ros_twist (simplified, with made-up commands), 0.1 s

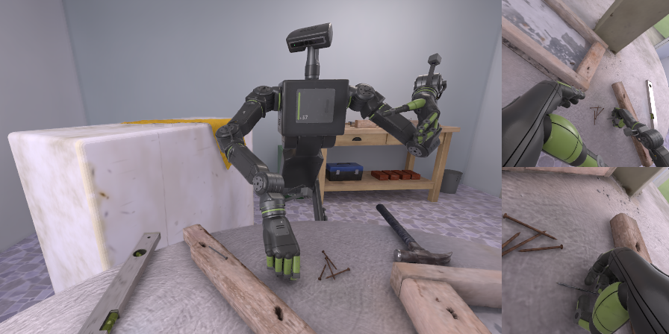R 649 -203 -4, 0 0 -100, 98 20 0, 6, tips 17 32 106, 18 63 108, 7 44 74, -10 40 66, -21 39 60. L 462 145 335, 13 -91 -40, -85 -31 42, 96, tips 15 12 123, 21 -106 124, 4 -106 125, -13 -107 122, -28 -104 102. Camera 1111 -287 395, -96 1 -27, 1 100 -2

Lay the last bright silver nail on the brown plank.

right_twist: {linear: {x: -0.004, y: -0.001, z: -0.008}, angular: {x: 0.00, y: 0.00, z: 0.00}}
right_gripper: {position: 0.007}
right_thumb: {thumb_x: 0.000, thumb_y: 0.000, thumb_z: 0.000}
right_index: {index_x: 0.000, index_y: 0.000, index_z: 0.000}
right_middle: {middle_x: 0.000, middle_y: 0.000, middle_z: 0.000}
right_ring: {ring_x: 0.000, ring_y: 0.000, ring_z: 0.000}
right_little: {little_x: 0.000, little_y: 0.000, little_z: 0.000}
left_twist: {linear: {x: 0.000, y: 0.000, z: 0.000}, angular: {x: 0.00, y: 0.00, z: 0.00}}
left_gripper: {position: 0.096}
left_thumb: {thumb_x: 0.000, thumb_y: 0.000, thumb_z: 0.000}
left_index: {index_x: 0.000, index_y: 0.000, index_z: 0.000}
left_middle: {middle_x: 0.000, middle_y: 0.000, middle_z: 0.000}
left_ring: {ring_x: 0.000, ring_y: 0.000, ring_z: 0.000}
left_little: {little_x: 0.000, little_y: 0.000, little_z: 0.000}
